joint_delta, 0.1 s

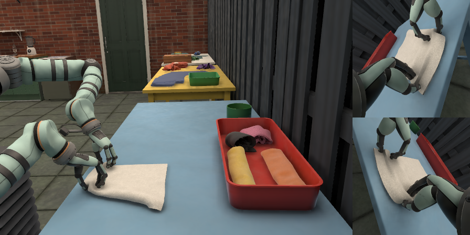R joints 44 36 -40 120 58 -98 67, 476 -72 18, 3 1 -100, 89 46 3, 20, tips 13 24 104, 18 55 105, 4 57 105. L joints 86 55 -91 121 53 -66 96, 475 69 16, 3 -1 -100, -88 48 -3, 20, tips 13 -23 104, 18 -55 105, 4 -56 105. Torso joints 190. Base. Camera 764 -780 425, -5 96 -29, 100 4 -4

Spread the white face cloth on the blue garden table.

R507500503504511488508507t500495500i500506500m500503500 L508504504504515498502507t500505500i500495500m500496500 B500500500
